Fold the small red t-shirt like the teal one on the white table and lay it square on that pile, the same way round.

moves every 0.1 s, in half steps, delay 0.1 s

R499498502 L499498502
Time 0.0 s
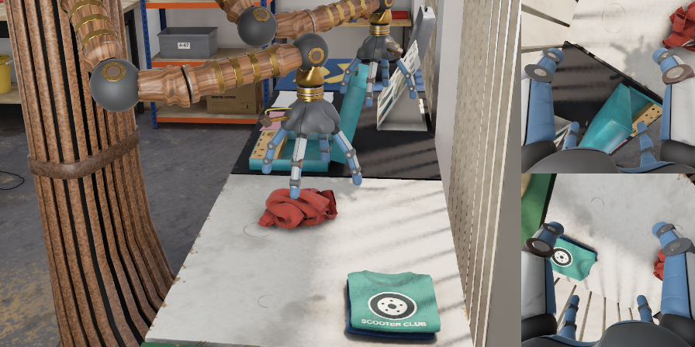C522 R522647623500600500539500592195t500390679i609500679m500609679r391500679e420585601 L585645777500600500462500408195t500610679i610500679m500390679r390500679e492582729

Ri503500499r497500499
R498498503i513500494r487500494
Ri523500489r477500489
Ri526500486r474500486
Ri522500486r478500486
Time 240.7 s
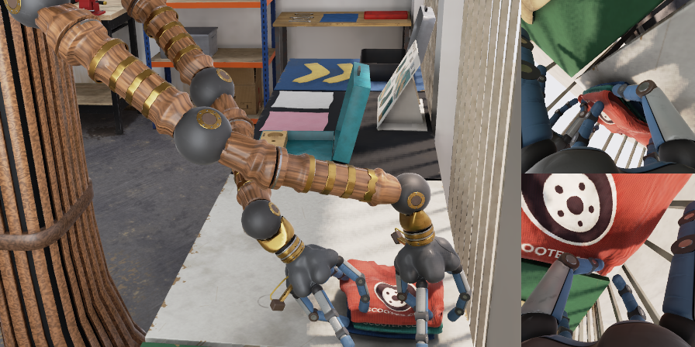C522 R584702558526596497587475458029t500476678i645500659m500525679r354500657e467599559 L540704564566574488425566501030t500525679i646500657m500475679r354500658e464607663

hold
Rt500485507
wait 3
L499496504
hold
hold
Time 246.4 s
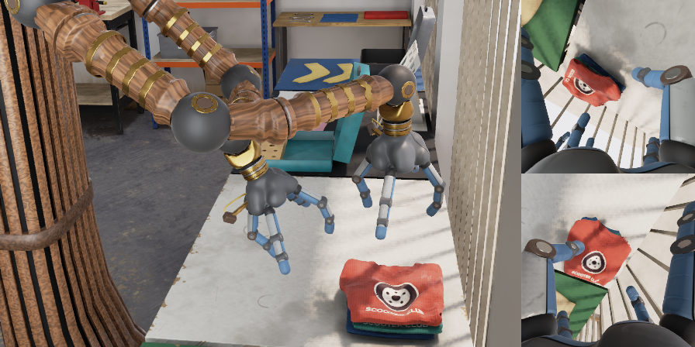C522 R569658599508599510590497457119t500431679i644500659m500569679r354500657e467589550 L514675595550587493416550520119t500569679i646500657m500430678r354500658e480615704

hold
R498506503497498501500t500497500m500503500 L494500508
R497516505494496501500t500492500m500508500 L490502515
R496526507493494503500t500487500m500514500 L485506522502502501500
R496532507492492502500t500484500m500517500 L484508528
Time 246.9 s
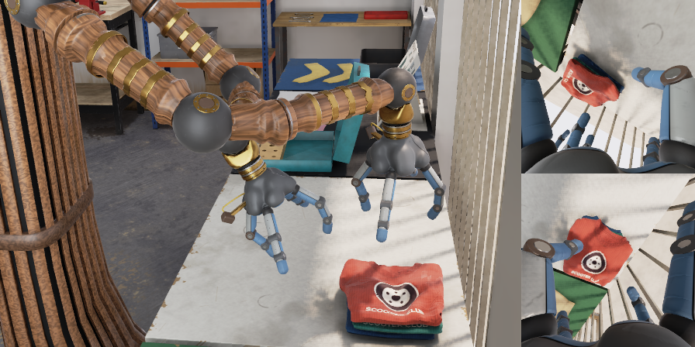C522 R569662599507600507592496460133t500423679i644500659m500576679r354500657e468590552 L513676597549587494416549521119t500569679i646500657m500430678r354500658e479617706

R496536507490490501500t500482500m500518500 L482508531502502501500e498506525
R494536506490490501500t500483500m500518500 L482508531
R494536506489490502500t500482500m500518500 L481508528502502501500
R494538506491490503500t500487500m500517499 L481508528
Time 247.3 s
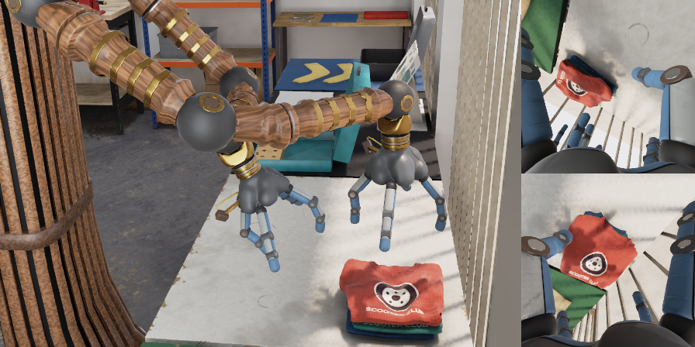C522 R568671600505600499595495469185t500398679i644500659m500602679r354500657e470591555 L508678604548587493416549523119t500569679i646500657m500430678r354500658e478619712

R496536507492490502500t500491500 L481508528502502501500
R494536508490490501500t500493499 L482508531
R494536508489490502500t500496499e514500526 L480508530502502501500
R494536506489492502500t500499500e517498526 L481508528
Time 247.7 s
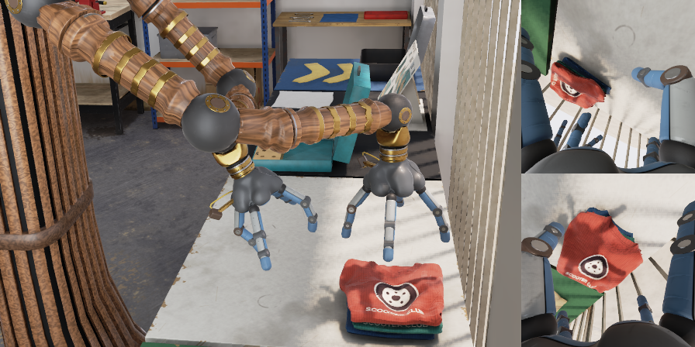C522 R567679600504600493597495475195t500389679i644500659m500610678r354500657e471592560 L505680609548588493416548524119t500569679i646500657m500430678r354500658e476622718

R496534507490492501500 L483508529502500501500e497504522
R494534506492490502500 L481508528
R494528506492492502500 L484506523502502501500
R497520505494494501500 L489504517
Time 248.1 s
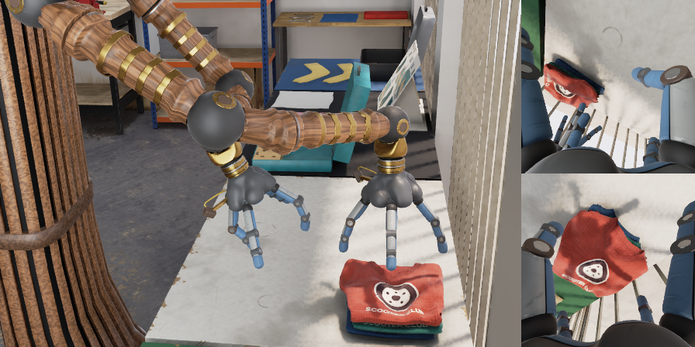C522 R567686601503599487598495482195t500390679i644500659m500610678r354500657e473593564 L501682615547588493416547525119t500569679i646500657m500430678r354500658e474624723

R498508503 L493502510
hold
R497498501
L499498502
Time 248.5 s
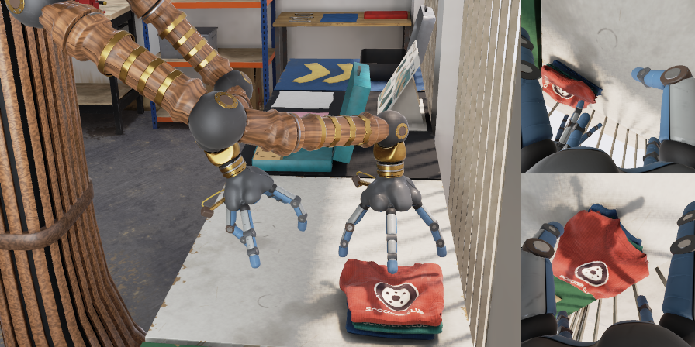C522 R567688601503599486599495484195t500390679i644500659m500610678r354500657e473594565 L501683616547588494415547526119t500569679i646500657m500430678r354500658e474624724

hold
hold
Rt500480489m500515493
Rt500477486m500517492
Rt500478486m500516492
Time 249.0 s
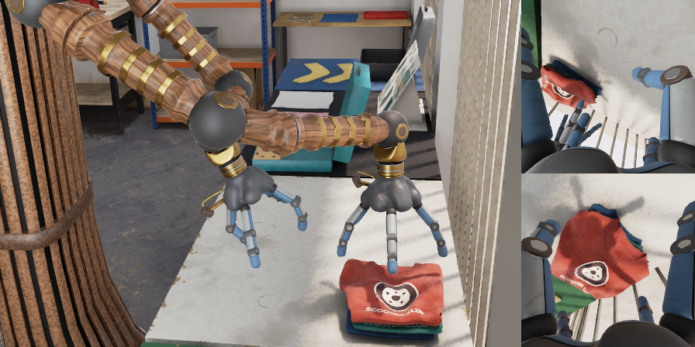C522 R567688601503599486598495484195t500375671i644500659m500620674r354500657e473594565 L501683616547588494415547526119t500569679i646500657m500430678r354500658e474624724

Rt500484488m500512492
Rm500511492
Rm500511492
Rm500509494
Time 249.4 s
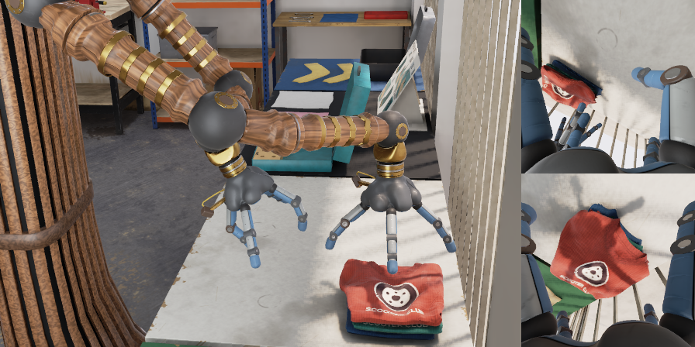C522 R567688601503599486598495484195t500359659i644500659m500634665r354500657e473594565 L501683616547588494415547526119t500569679i646500657m500430678r354500658e474624724

Rm500505496
hold
hold
R497508501
R497518498500498500500
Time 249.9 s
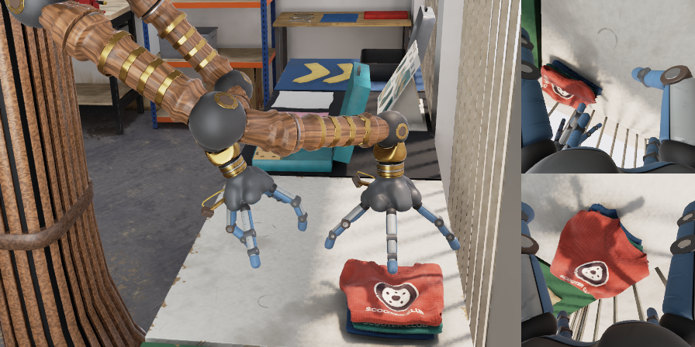C522 R567688601503599486598495484195t500359659i644500659m500639661r354500657e473594565 L501683616547588494415547526119t500569679i646500657m500430678r354500658e474624724

R498528496499496502500
R498536496499494502500
R496542495500494500500
R496542492500496500500
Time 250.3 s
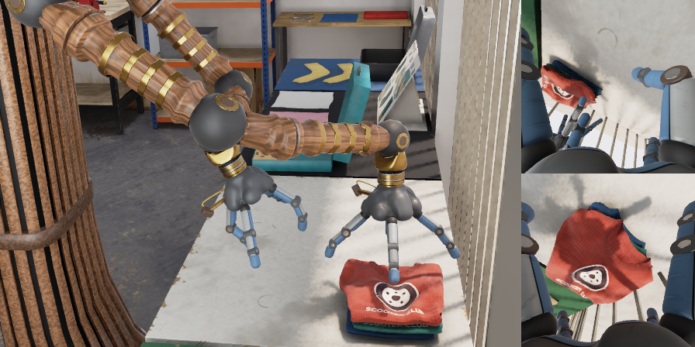C522 R567695600502599486599496487195t500359659i644500659m500639661r354500657e473597569 L501683616547588494415547526119t500569679i646500657m500430678r354500658e474624724

R496540495
R497538501498498499500
R498532503
R497522501
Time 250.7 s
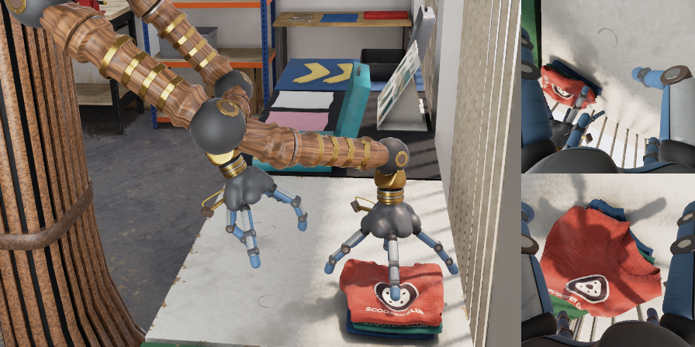C522 R566705599502599486599496489195t500359659i644500659m500639661r354500657e473600573 L501683616547588494415547526119t500569679i646500657m500430678r354500658e474624724

R497510501
hold
hold
hold
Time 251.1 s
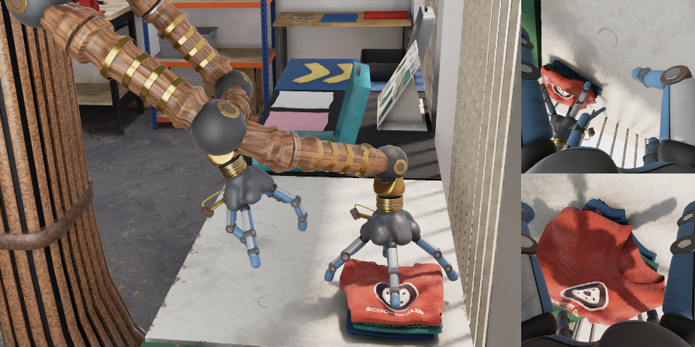C522 R566707598503599486599496489195t500359659i644500659m500639661r354500657e473600574 L501683616547588494415547526119t500569679i646500657m500430678r354500658e474624724

hold
Rm500496503
Rt500513510m500487509
Rt500515511
Rm500490507
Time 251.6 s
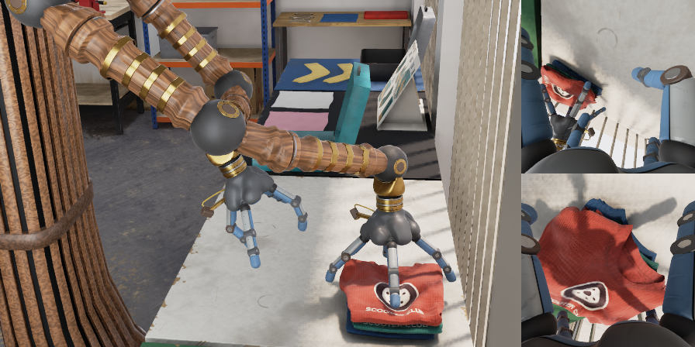C522 R566707599503599486599496489195t500368666i644500659m500630668r354500657e473600574 L501683616547588494415547526119t500569679i646500657m500430678r354500658e474624724

Rt500506504
hold
hold
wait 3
R497488501e508490503
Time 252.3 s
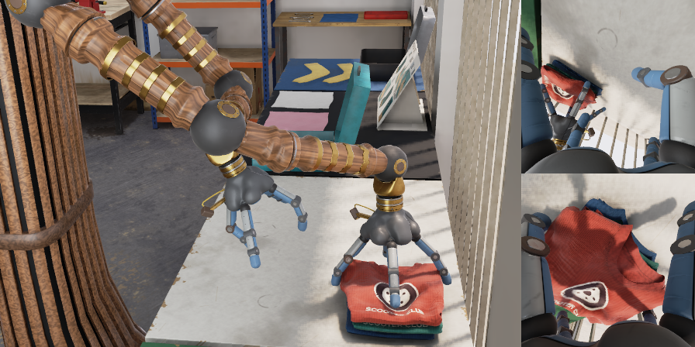C522 R566707599503599486599496489195t500375671i644500659m500626671r354500657e473600574 L501683616547588494415547526119t500569679i646500657m500430678r354500658e474624724

R497482501e508488498
R499486502
hold
hold
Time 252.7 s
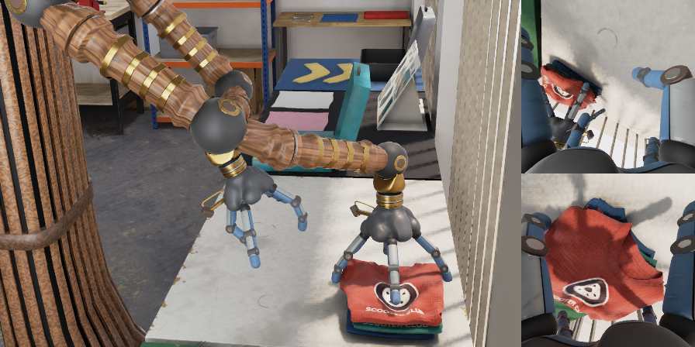C522 R566705598503599486599496489195t500375671i644500659m500626671r354500657e473599572 L501683616547588494415547526119t500569679i646500657m500430678r354500658e474624724

hold
Rt500488491m500482508
Rt500506504m500483508
Rt500513507m500485506
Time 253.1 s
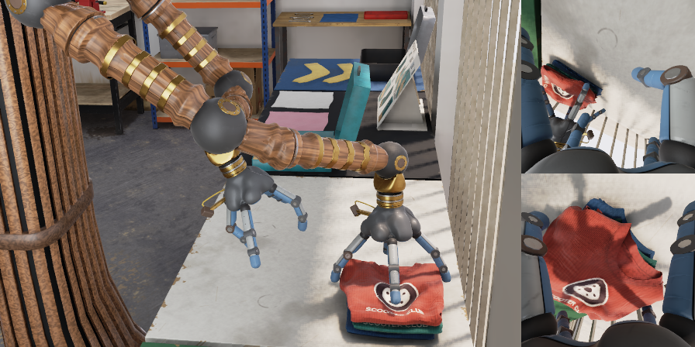C522 R566705599503599486599496489195t500369667i644500659m500614676r354500657e473599572 L501683616547588494415547526119t500569679i646500657m500430678r354500658e474624724

Rt500516510m500491503
hold
Rt500506503
Rt500508502
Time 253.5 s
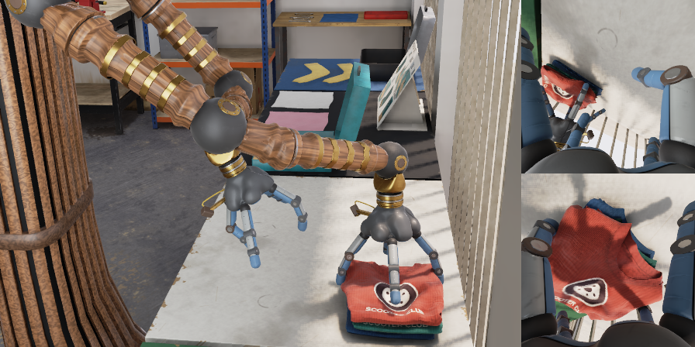C522 R566705599503599486599496489195t500386677i644500659m500606679r354500657e473599572 L501683616547588494415547526119t500569679i646500657m500430678r354500658e474624724

Rt500509502
Rt500507501
hold
hold
hold
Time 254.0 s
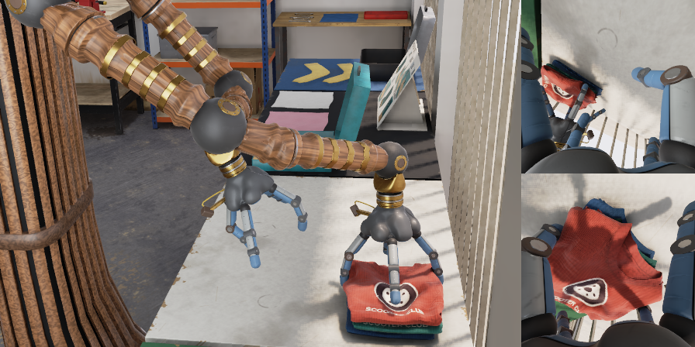C522 R566705599503599486599496489191t500395679i644500659m500606679r354500657e473599572 L501683616547588494415547526119t500569679i646500657m500430678r354500658e474624724

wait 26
Rt500494499m500508498
Rt500475488m500518492
Rt500471485m500518492
Rt500474484m500516491
Rm500515491
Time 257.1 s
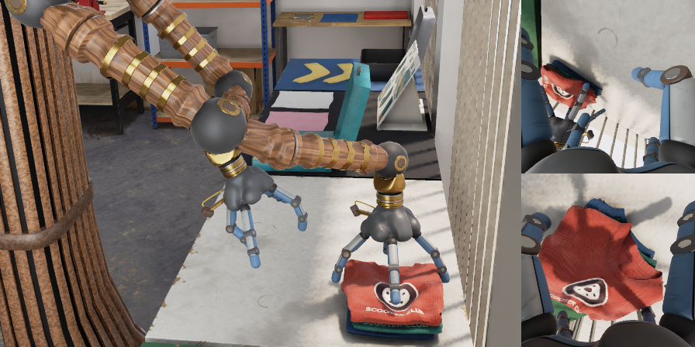C522 R566705599503599486599496489195t500367665i644500659m500624671r354500657e473599572 L501683616547588494415547526119t500569679i646500657m500430678r354500658e474624724

Rm500514491
Rm500511492
hold
hold
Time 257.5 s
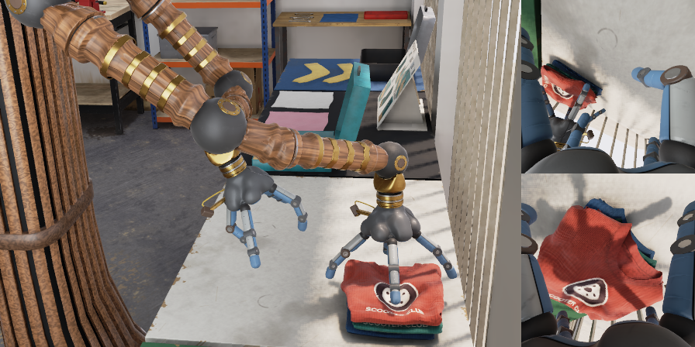C522 R566705599503599486599496489195t500361660i644500659m500638662r354500657e473599572 L501683616547588494415547526119t500569679i646500657m500430678r354500658e474624724

R497488501
R497478501503502499500
R499468502
R499462502503502499500
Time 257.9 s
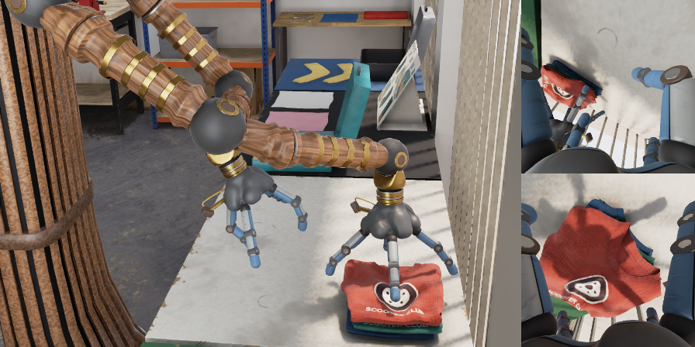C522 R566701598503599487599495488195t500361660i644500659m500638662r354500657e473598570 L501683616547588494415547526119t500569679i646500657m500430678r354500658e474624724

R501456503503502499500
R502456501503504499500
R502458501
R501458503503502499500e507482490
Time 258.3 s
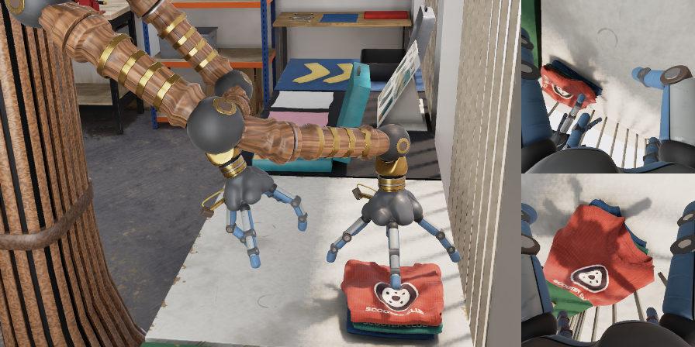C522 R567692599503599489599495486195t500361660i644500659m500638662r354500657e472596566 L501683616547588494415547526119t500569679i646500657m500430678r354500658e474624724

R501458503503502499500e505480489
R500458500501502498500
R501466503503502499500
R498476503503502499500
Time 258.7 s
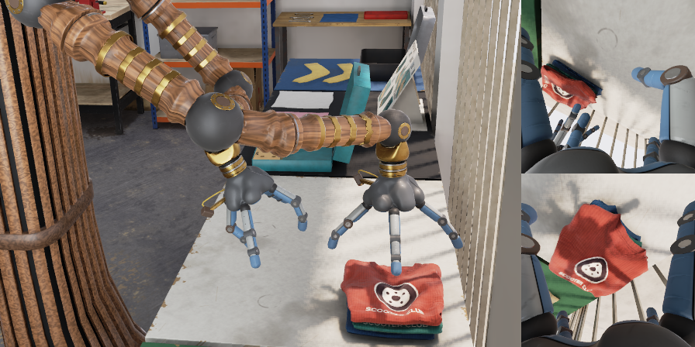C522 R568684599504599491599494484195t500361660i644500659m500638662r354500657e472593562 L501683616547588494415547526119t500569679i646500657m500430678r354500658e474624724

R498488503
hold
R499498502
hold
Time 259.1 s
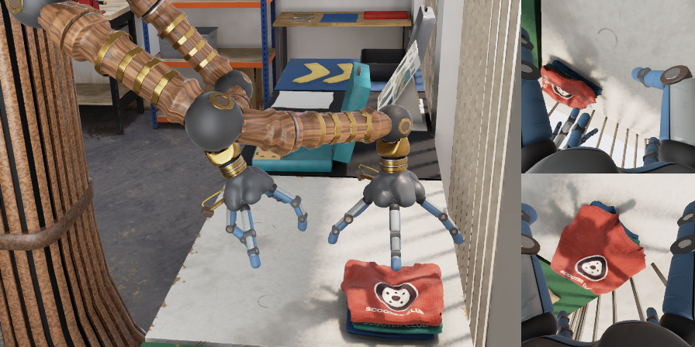C522 R568683599504600491599494484195t500361660i644500659m500638662r354500657e472593561 L501683616547588494415547526119t500569679i646500657m500430678r354500658e474624724

hold
hold
R496506502498494499500
R494514501498488499500
R493524500497482501500
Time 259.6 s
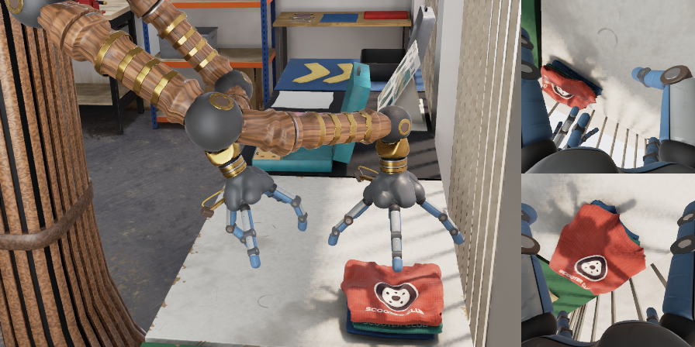C522 R568685599505599491599494488195t500361660i644500659m500638662r354500657e472593561 L501683616547588494415547526119t500569679i646500657m500430678r354500658e474624724

R491530499496476499500
R490534501497474498500
R491534499497474498500
R493538500497482498500e501508513
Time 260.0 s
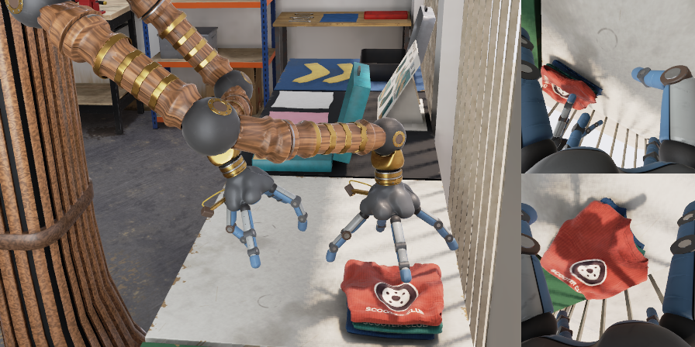C522 R566692598507599489600493507195t500361660i644500659m500638662r354500657e470596561 L501683616547588494415547526119t500569679i646500657m500430678r354500658e474624724

R494542501498490499500e507508519
R498544503
R498544503
R498536503
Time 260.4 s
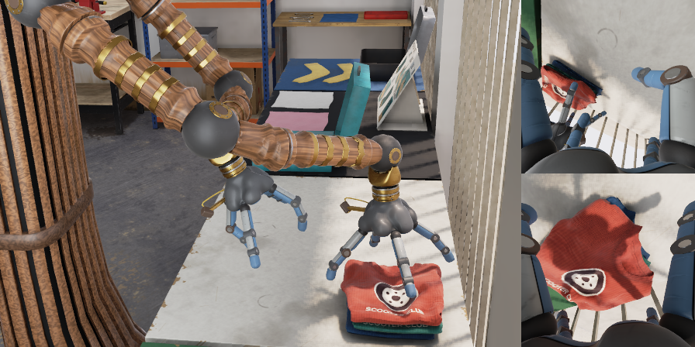C522 R566702598508599489599493512195t500361660i644500659m500638662r354500657e470599565 L501683616547588494415547526119t500569679i646500657m500430678r354500658e474624724

R496524502
R497510501
R497502501
hold
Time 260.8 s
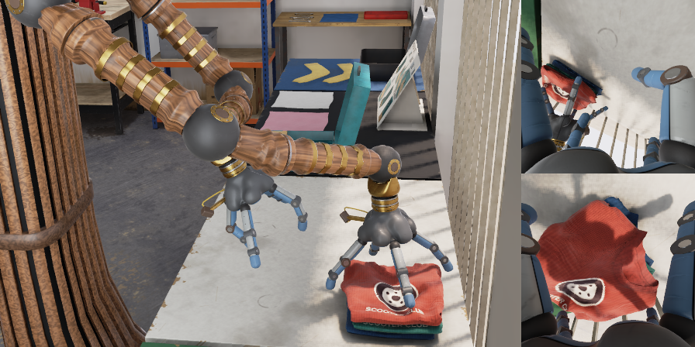C522 R566706598508599489599493512195t500361660i644500659m500638662r354500657e470600567 L501683616547588494415547526119t500569679i646500657m500430678r354500658e474624724

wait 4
R499496502
hold
hold
hold
Rt500501501m500488508
Rt500517512
Rm500489508
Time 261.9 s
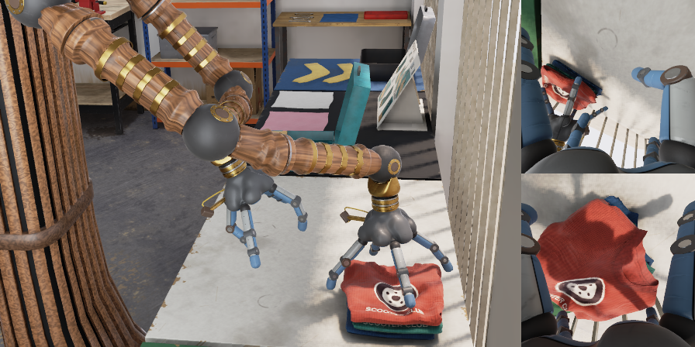C522 R566706598508599489599493512195t500365663i644500659m500631667r354500657e470600567 L501683616547588494415547526119t500569679i646500657m500430678r354500658e474624724

Rm500490507
hold
Rt500502501
hold
